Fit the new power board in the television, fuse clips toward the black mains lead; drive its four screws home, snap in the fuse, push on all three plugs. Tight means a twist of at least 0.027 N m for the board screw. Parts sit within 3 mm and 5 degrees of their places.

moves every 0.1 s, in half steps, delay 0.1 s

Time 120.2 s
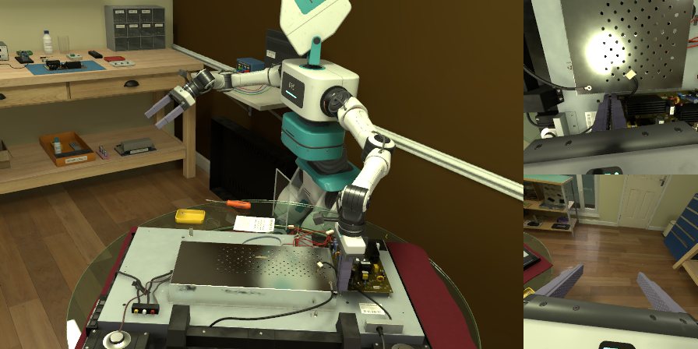C524 R403655702427557462453500588128e467636799 L565699516501600500492500600005e594627586

L498496500
L498492500
hold
hold
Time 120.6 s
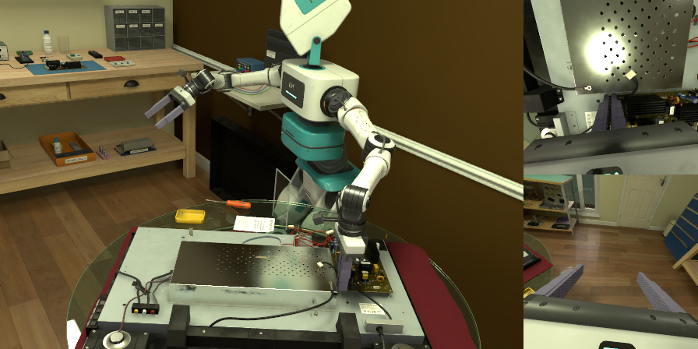C524 R403655702427557462453500588128e467636799 L565699516501600500493500600005e594627586

hold
L500494500
hold
L502498500
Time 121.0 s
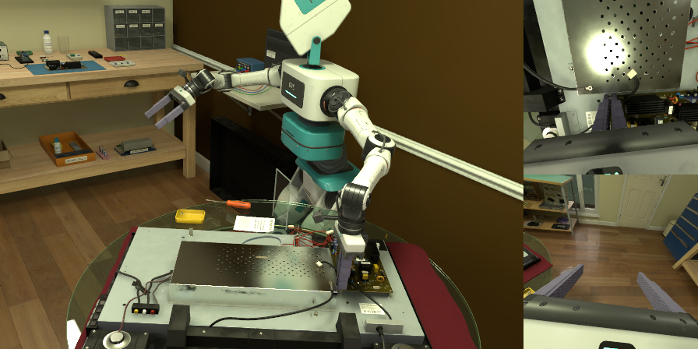C524 R403655702427557462453500588128e467636799 L565698516500600500493500600005e594627586

hold
hold
hold
L501498496
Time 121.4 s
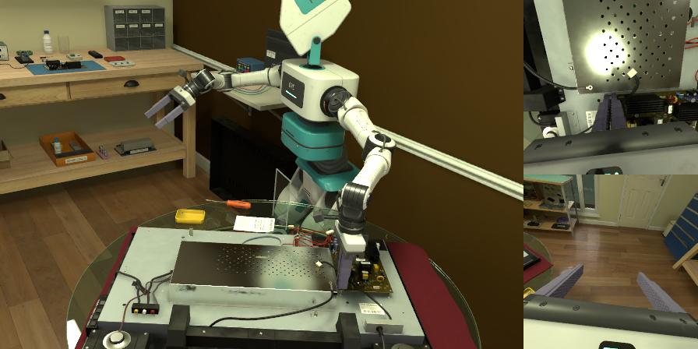C524 R403655702427557462453500588128e467636799 L565697516500600500492500600005e594626586

L500498494
L500502494
L499506496
L499508498
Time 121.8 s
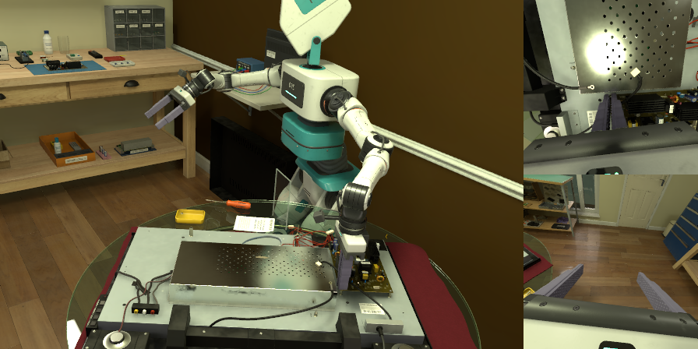C524 R403655702427557462453500588128e467636799 L565698515500600500492500600005e591628585

L500508500
hold
hold
hold
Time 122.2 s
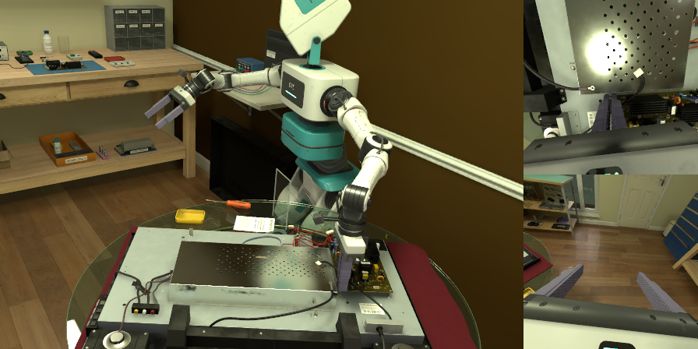C524 R403655702427557462453500588128e467636799 L565698515500600500492500600005e592628585

L501496502
L501486502
L501480504
L500484506
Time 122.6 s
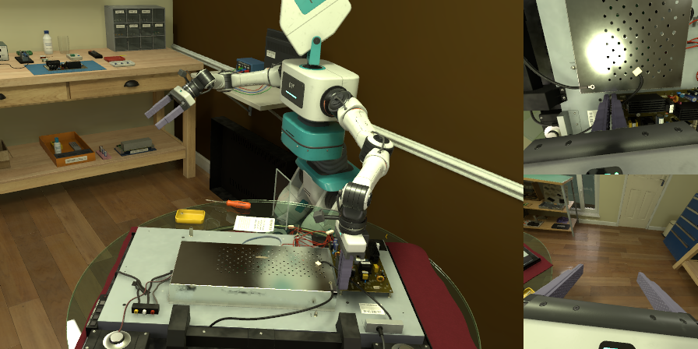C524 R403655702427557462453500588128e467636799 L565696516500600500493500600005e593626585

L501496504
L501508502
L500514502
L500514500
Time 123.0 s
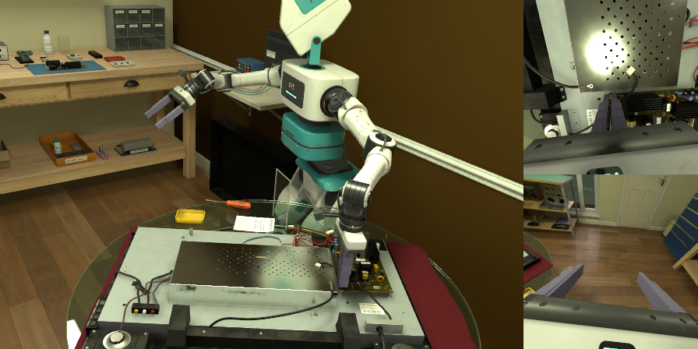C524 R403655702427557462453500588128e467636799 L565697516500600500492500600005e594626586

hold
hold
L500500500
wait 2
L500504500
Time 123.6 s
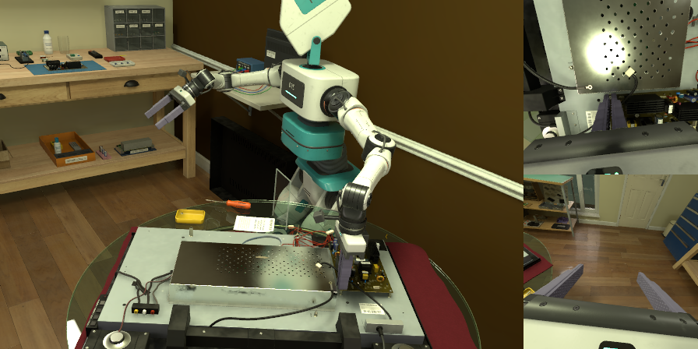C524 R403655702427557462453500588128e467636799 L565698516500600500492500600005e594626586

L500506500
hold
hold
hold
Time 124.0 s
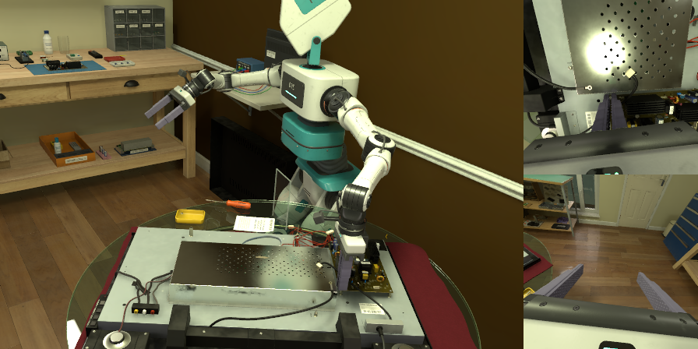C524 R403655702427557462453500588128e467636799 L565698516500600500492500600005e594627586

L500502500
L500504500
L500506500
L500506500
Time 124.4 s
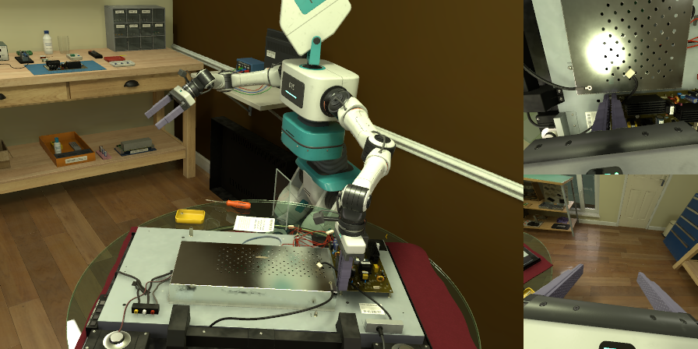C524 R403655702427557462453500588128e467636799 L565699516500600500492500600005e594627586

hold
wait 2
L500500500
L500496500
hold
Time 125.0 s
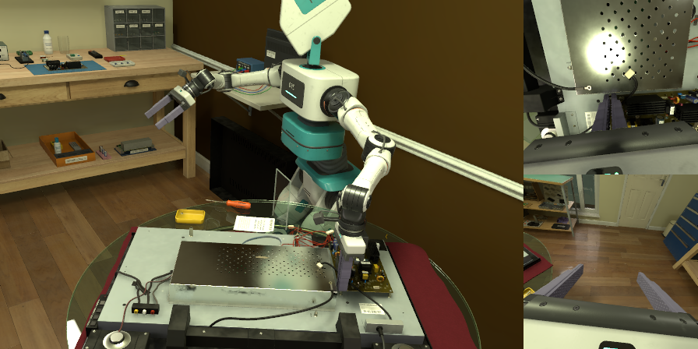C524 R403655702427557462453500588128e467636799 L565699516500600500492500600005e594627586

hold
hold
L500496500500500500510
L500496500500500500506
hold
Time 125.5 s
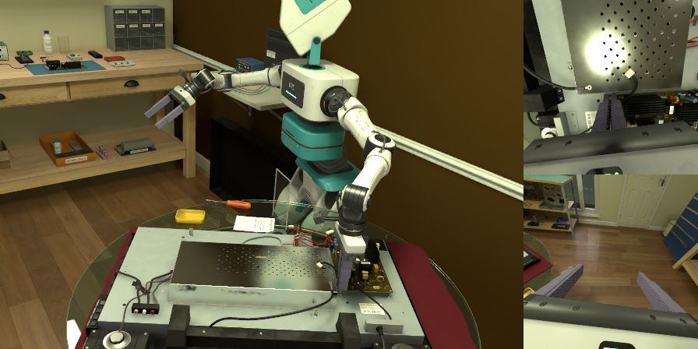C524 R403655702427557462453500588128e467636799 L565698516500600500492500600005e594627586

hold
hold
hold
hold
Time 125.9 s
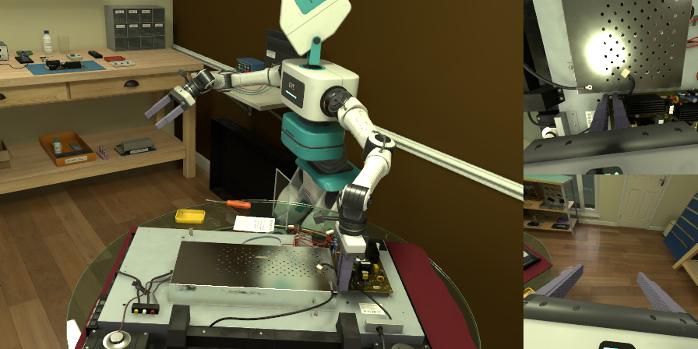C524 R403655702427557462453500588128e467636799 L565698516500600500493500600011e594627586

hold
hold
hold
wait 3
L500496500
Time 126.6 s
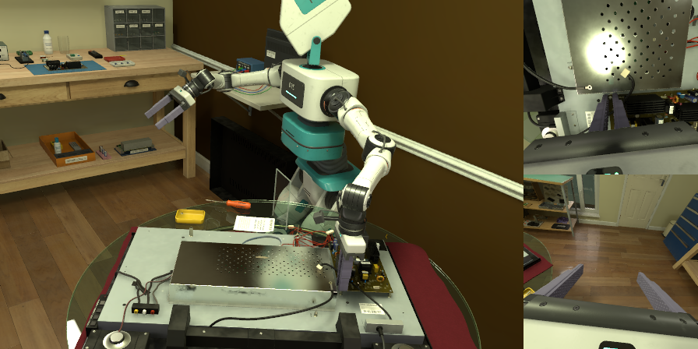C524 R403655702427557462453500588128e467636799 L565698516500600500493500600011e594627586

L501490496
L502490492
L500496490
L499504489
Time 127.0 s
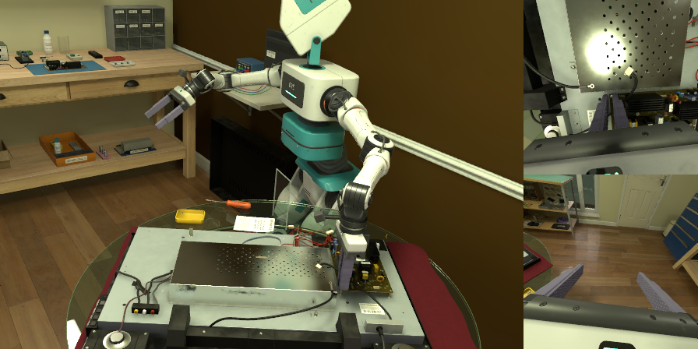C524 R403655702427557462453500588128e467636799 L566697515500600500492500600011e591627585

L498506493
L501506496500500500500
L502508499
L500508498
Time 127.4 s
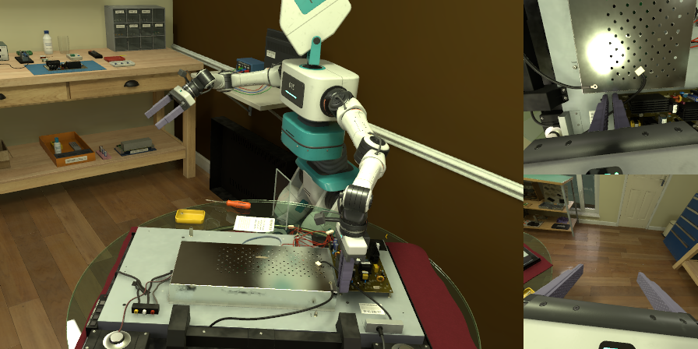C524 R403655702427557462453500588128e467636799 L566698514500600500492500600011e589628585

L500506500
L500504500
hold
hold
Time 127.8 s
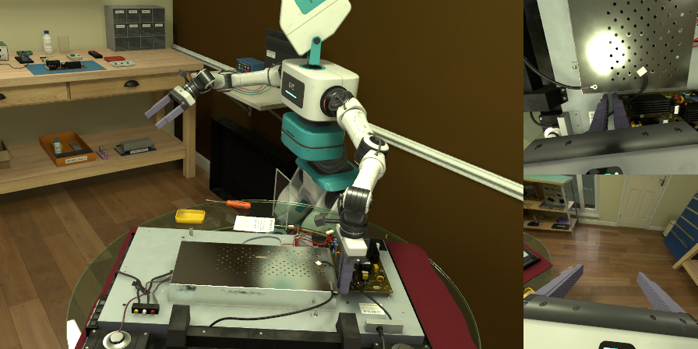C524 R403655702427557462453500588128e467636799 L565699514500600500492500600011e589628585

L500498500
L500492502500498500500
L500492506500490500500
L501496513500484500500
L499502512500488500500
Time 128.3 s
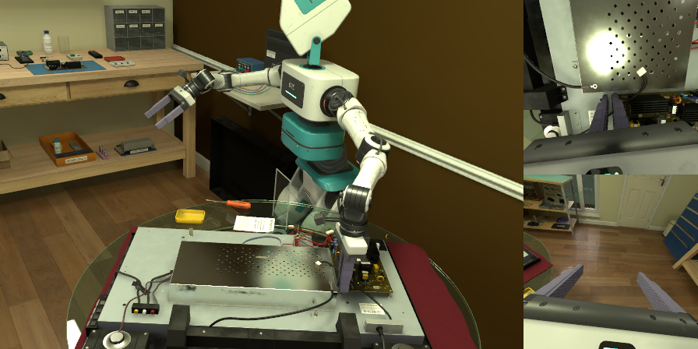C524 R403655702427557462453500588128e467636799 L566698515500600500487500599011e592627585

L500504508500492500500
L499508506
L498508501
hold
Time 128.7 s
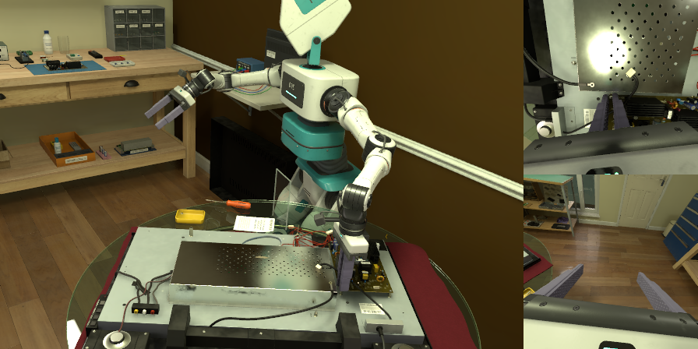C524 R403655702427557462453500588128e467636799 L566699516500600500482500598011e594627586

L500502502
hold
L500500500
hold
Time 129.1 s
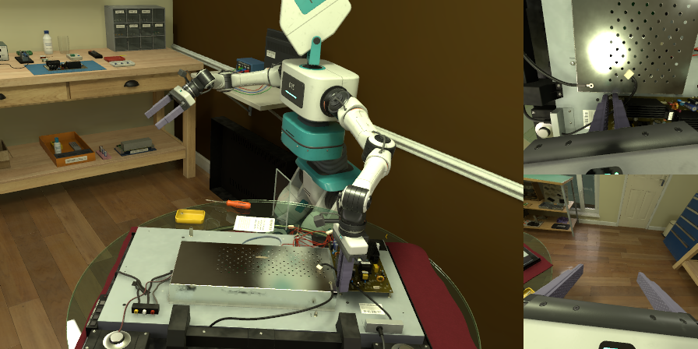C524 R403655702427557462453500588128e467636799 L565699516500600500482500598011e594627586

hold
L500500500500500500489
hold
hold
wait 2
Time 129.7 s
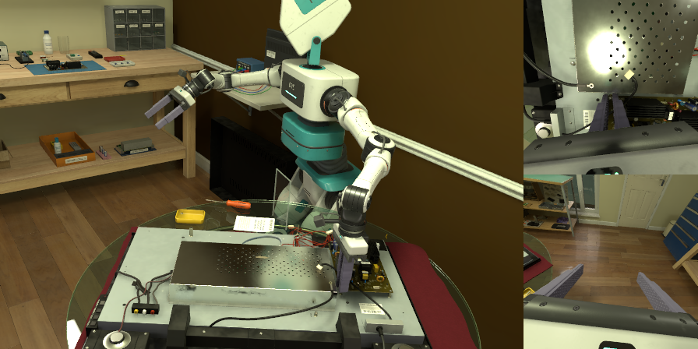C524 R403655702427557462453500588128e467636799 L565699516500600500483500598005e594627586

hold
hold
hold
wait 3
L500496500
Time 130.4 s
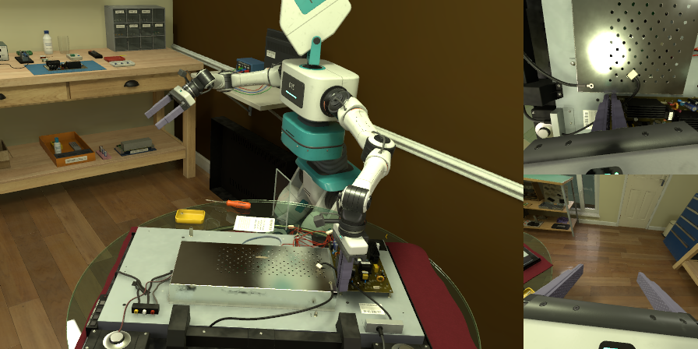C524 R403655702427557462453500588128e467636799 L565699516500600500483500598005e594627586

L500494500
hold
hold
hold
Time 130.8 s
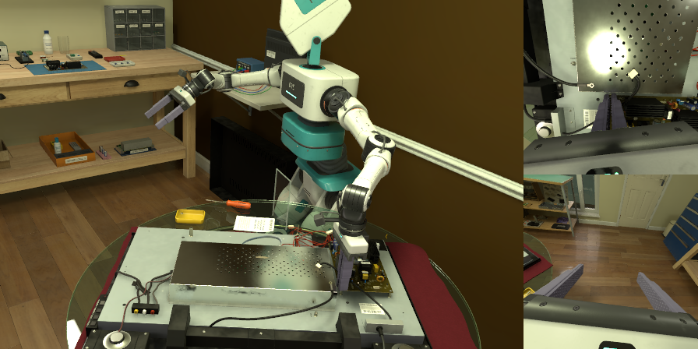C524 R403655702427557462453500588128e467636799 L565699516500600500482500598005e594627586

L500492500
L500484500
L500480502
L500484502
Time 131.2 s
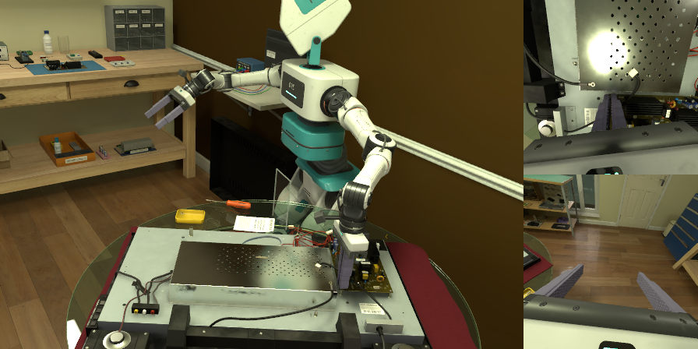C524 R403655702427557462453500588128e467636799 L565696516500600500482500598005e594626586

L500496500
L500508500
L500514500
L500514500
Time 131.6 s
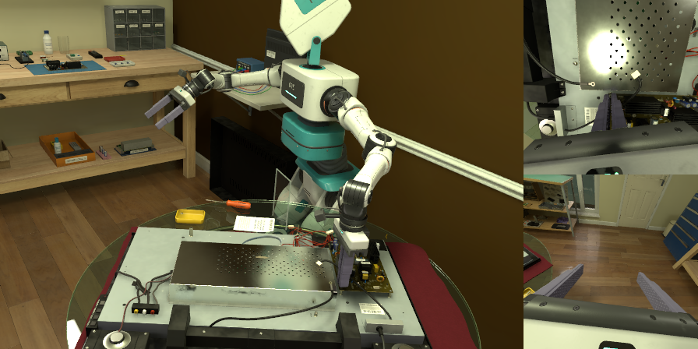C524 R403655702427557462453500588128e467636799 L565696516500600500482500598005e594626586

hold
hold
hold
hold
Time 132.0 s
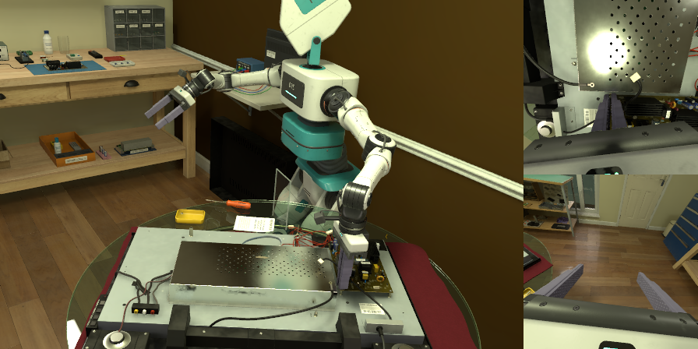C524 R403655702427557462453500588128e467636799 L565697516500600500482500598005e594626586

hold
hold
L500504500
L500508500
L500512500
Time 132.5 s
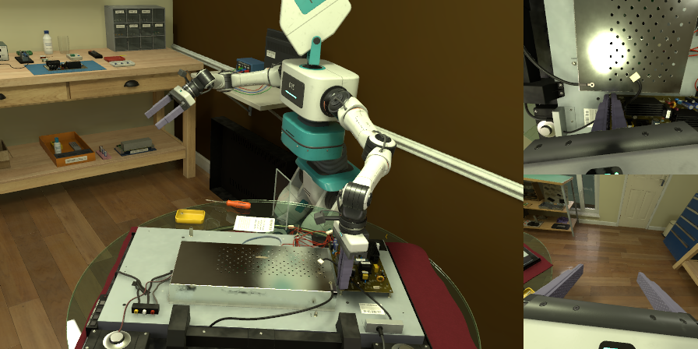C524 R403655702427557462453500588128e467636799 L565698516500600500482500598005e594627586

L500510500
hold
hold
hold
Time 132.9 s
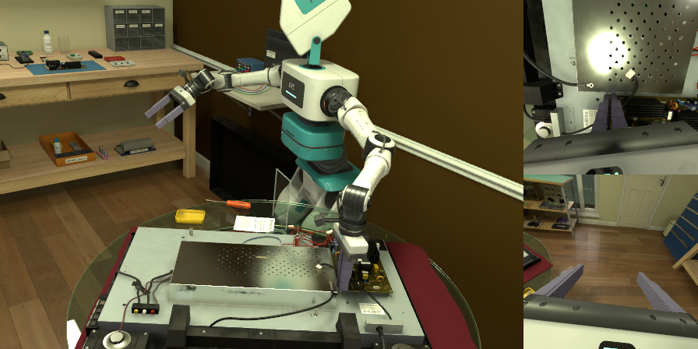C524 R403655702427557462453500588128e467636799 L566699516500600500482500598005e594627586

L500504500500508500500
L500504500500516500500
L500504500500522500500
L500504500500526500500
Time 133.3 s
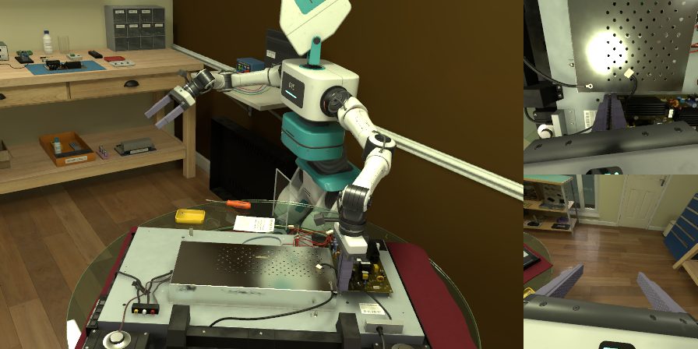C524 R403655702427557462453500588128e467636799 L566699516500600500490500600005e594627586

L500504500500528500500
L500504500502524500500
L500504500502518500500
L500504500500514500500
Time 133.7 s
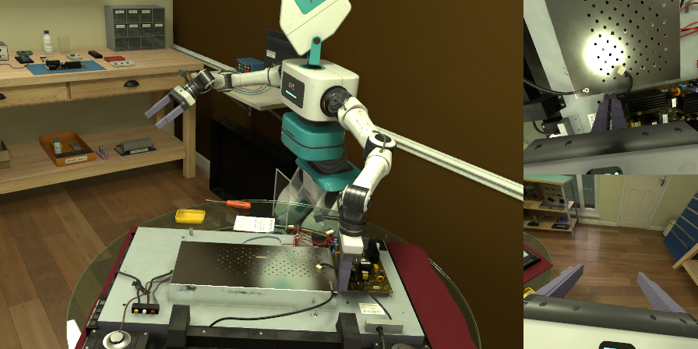C524 R403655702427557462453500588128e467636799 L566699516500600500509500600005e594627586

hold
hold
hold
L500502500
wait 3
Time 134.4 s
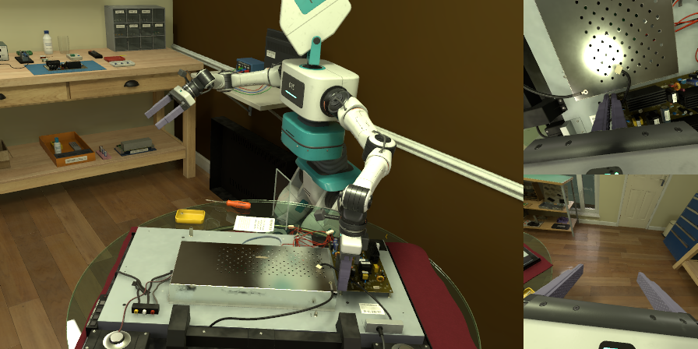C524 R403655702427557462453500588128e467636799 L566699516500600500513500599005e594627586

L500500500
hold
hold
hold
L500500500500500500510
L500502500500500500506
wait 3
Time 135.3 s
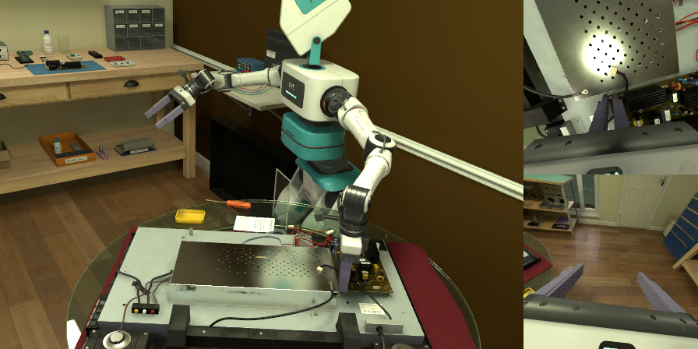C524 R403655702427557462453500588128e467636799 L566699516500600500513500599011e594627586

hold
hold
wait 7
L500484500
L500466500
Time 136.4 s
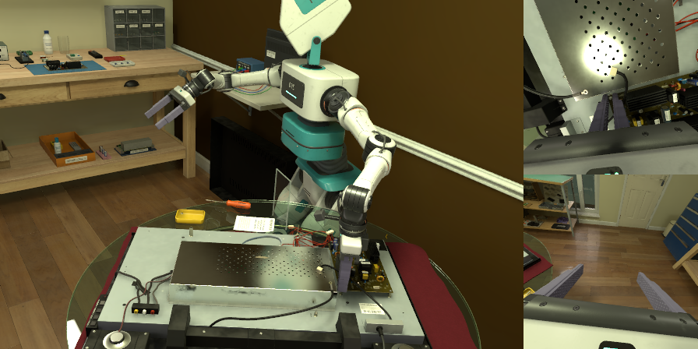C524 R403655702427557462453500588128e467636799 L566698516500600500513500599011e594626586

L500456500
L506456501
L529466501500496500500
L554478499500494500500
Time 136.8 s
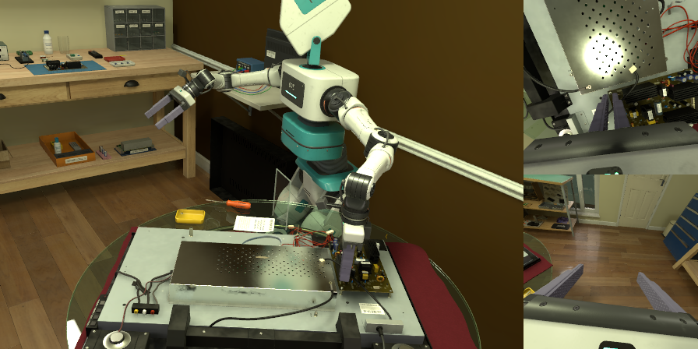C524 R403655702427557462453500588128e467636799 L568689516500600500512500599011e597622586

L578490501500492500500
L590498502500490500500
L595498501500488500500
L593500500502488500500
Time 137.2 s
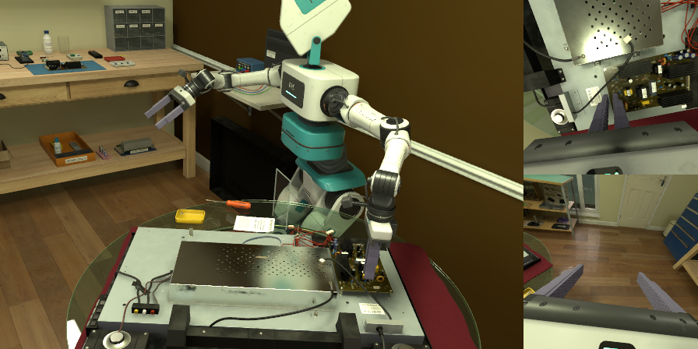C524 R403655702427557462453500588128e467636799 L587688516500600500505500600011e606611589

L580506501500492500500
L562512501500494500500
L535518500
L510524500
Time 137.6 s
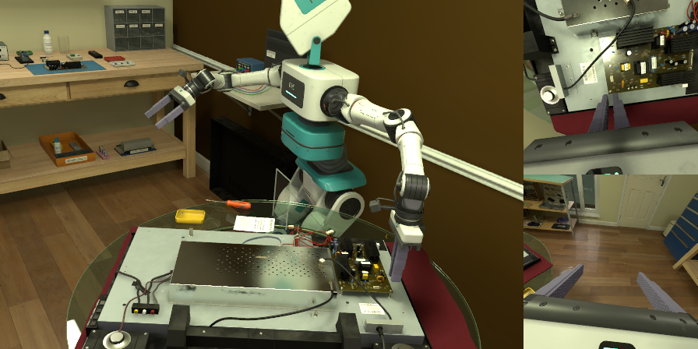C524 R403655702427557462453500588128e467636799 L601690516500600500500500600011e608609590

L500516502
hold
L500500500
hold
hold
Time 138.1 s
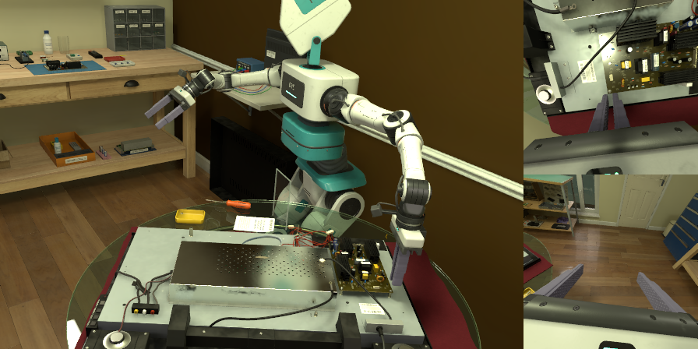C524 R403655702427557462453500588128e467636799 L601692516500600500500500600011e608609589

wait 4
L494512499
L490522500
L490526500
L494522500
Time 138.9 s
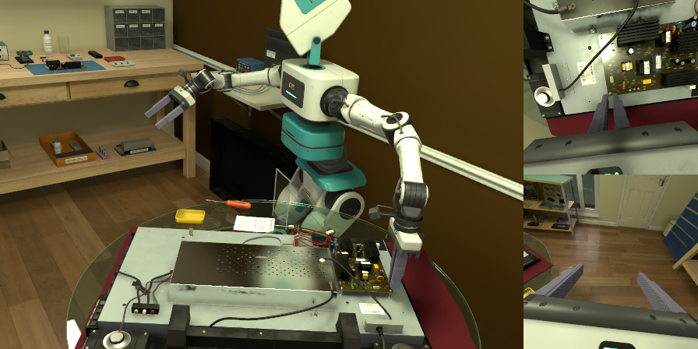C524 R403655702427557462453500588128e467636799 L599696516500600500500500600011e607611589

L496518499
L498514500
hold
hold
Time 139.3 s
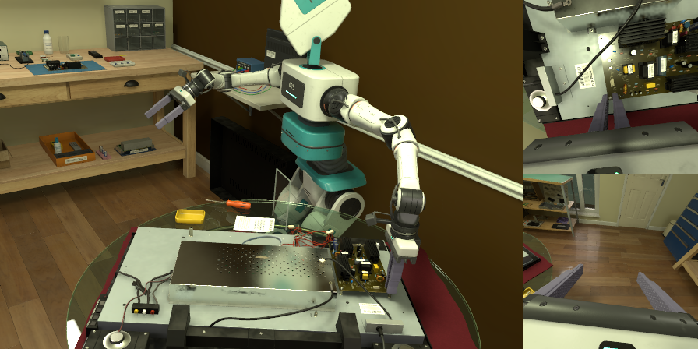C524 R403655702427557462453500588128e467636799 L598699516500600500500500600011e606613589

hold
L500500498500498500489
hold
L500500500500500500500
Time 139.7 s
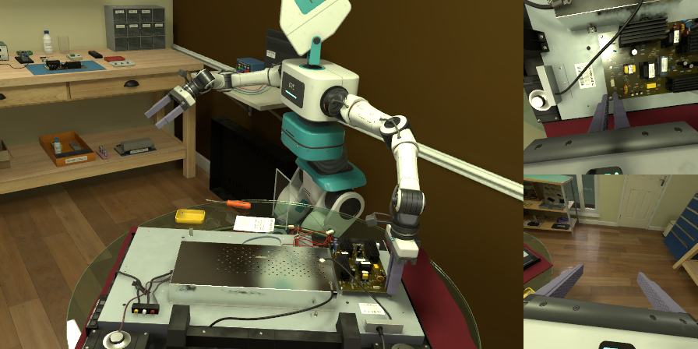C524 R403655702427557462453500588128e467636799 L598699516500600500499500600011e606613588

hold
hold
hold
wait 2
L500494500
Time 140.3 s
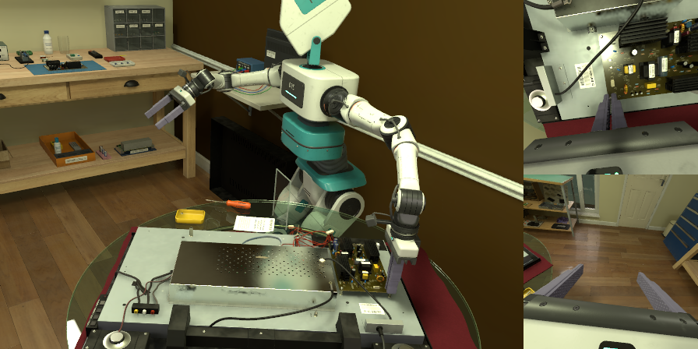C524 R403655702427557462453500588128e467636799 L598699516500600500499500600005e606613588

L500488500
L500486502
L500488502
L500498500
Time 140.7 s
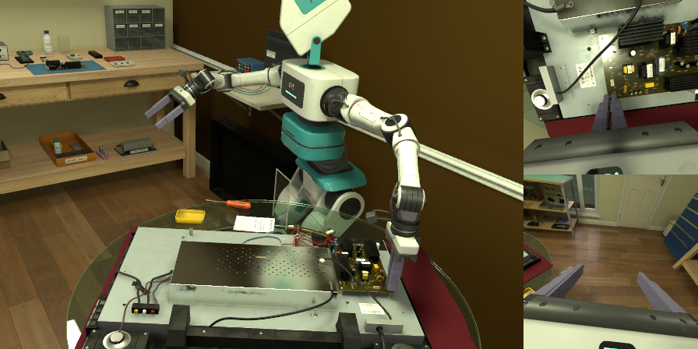C524 R403655702427557462453500588128e467636799 L598697516500600500499500600005e607611589

L500506500
L500508500
hold
L500500500
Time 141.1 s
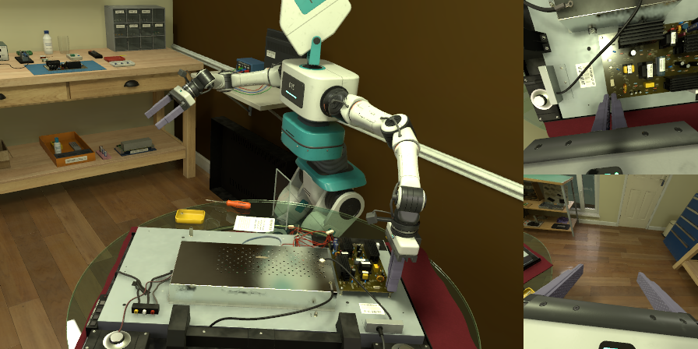C524 R403655702427557462453500588128e467636799 L598698516500600500499500600005e607612589

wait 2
L500504500
L500508500
L500510500
L500508500
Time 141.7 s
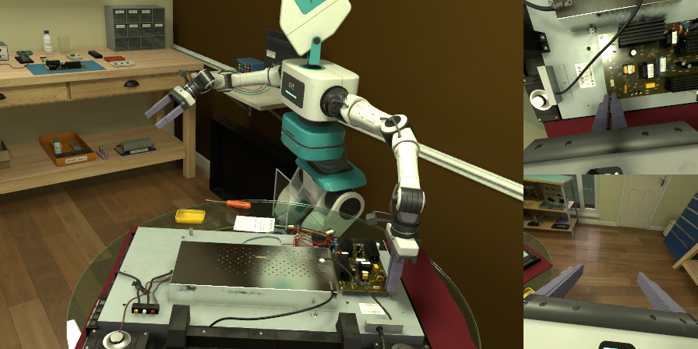C524 R403655702427557462453500588128e467636799 L598698516500600500499500600005e607612589

hold
hold
hold
L500500500
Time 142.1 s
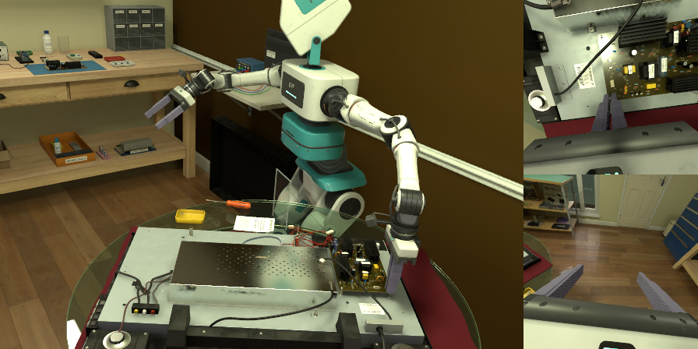C524 R403655702427557462453500588128e467636799 L598699516500600500499500600005e607613589

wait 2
L500500500500510500500
L500500500500520500500
L500500500500528500500
L500500500500532500500
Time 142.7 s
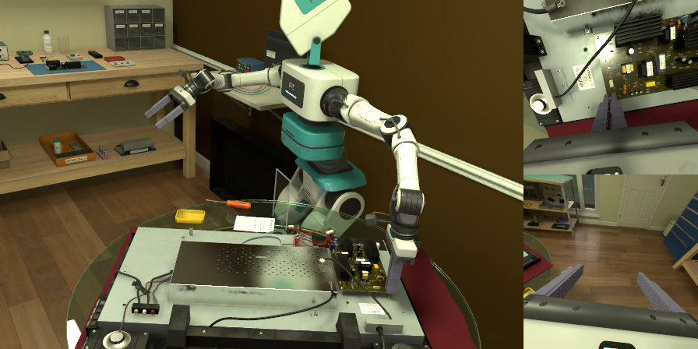C524 R403655702427557462453500588128e467636799 L598699516500600500510500600005e607613589

L500500500500534500500
L500500500500534500500
L500500500500534500500
L500500500500534500500
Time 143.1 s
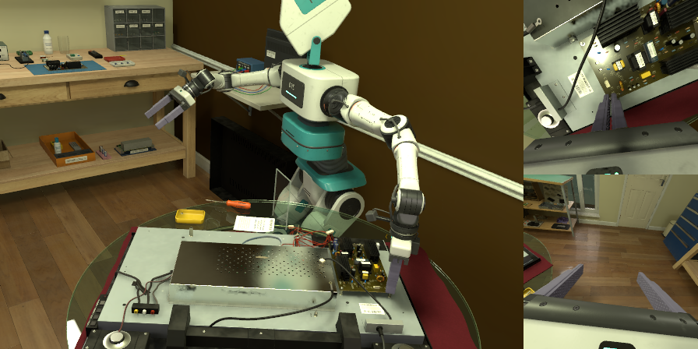C524 R403655702427557462453500588128e467636799 L598699516500600500535500594005e607613589

L500500500500534500500
L500500500500534500500
L500500500500534500500
L500500500500534500500
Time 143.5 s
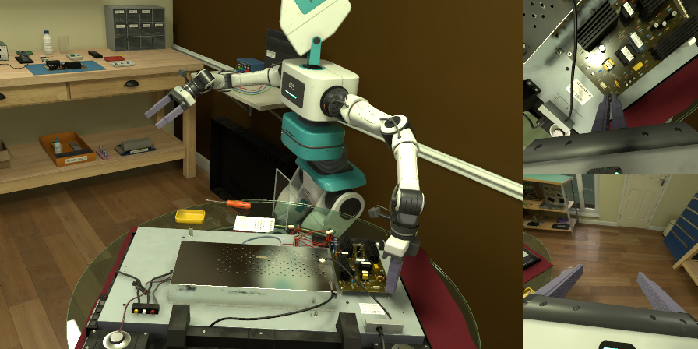C524 R403655702427557462453500588128e467636799 L598699516500600500559500581005e607613589

L500500500500534500500
L500500500500534500500
L500500500500532500500
L500500500500528500500
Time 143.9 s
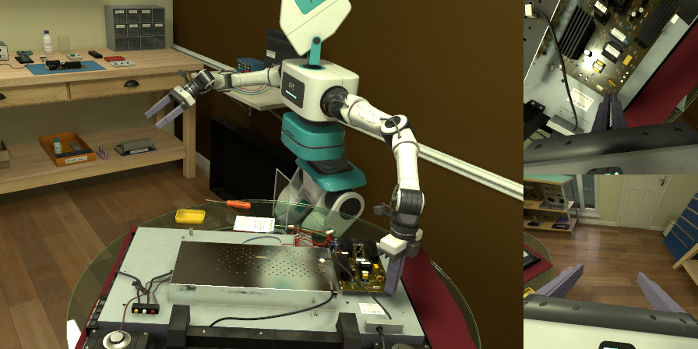C524 R403655702427557462453500588128e467636799 L598699516500600500578500563005e607613589

L500500500500522500500
L500500500500514500500
L500500500500508500500
hold
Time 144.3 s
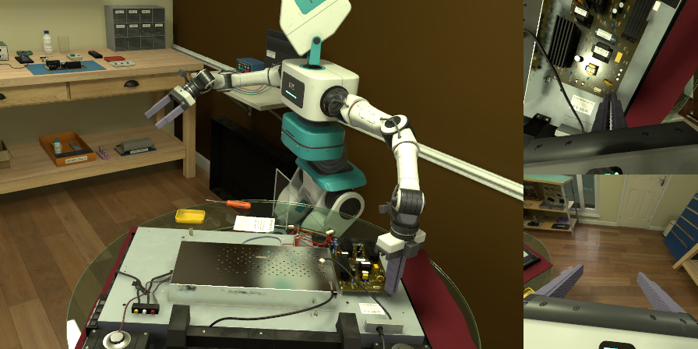C524 R403655702427557462453500588128e467636799 L598699516500600500586500551005e607613589

hold
L498500500500500500510
L498500500500500500505
hold
hold
